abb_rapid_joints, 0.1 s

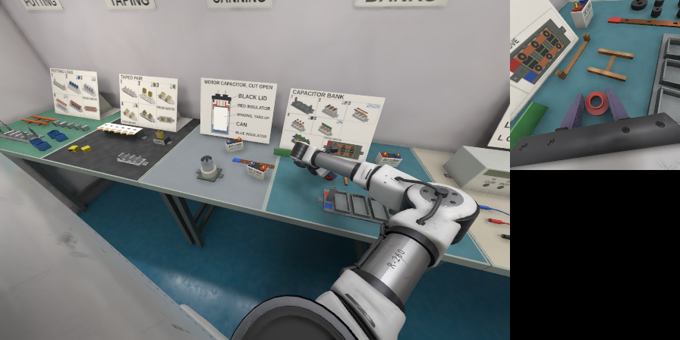R joints 31 99 -104 97 -130 93 112, 875 25 31, 57 -52 -64, -68 -73 0, 40. Torso joints 586. Base. Camera 242 41 534, 64 37 -67, 50 -87 0
MoveAbsJ [31.0,98.9,-104.4,96.9,-130.4,92.7,112.1], vmax, fine, tool0;
g_MoveTo 39.7;
Set_torso [586.3];
Set_base [0.0,0.0,0.0];

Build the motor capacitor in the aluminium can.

MoveAbsJ [31.0,98.9,-104.3,97.0,-130.3,92.8,112.2], vmax, fine, tool0;
g_MoveTo 11.7;
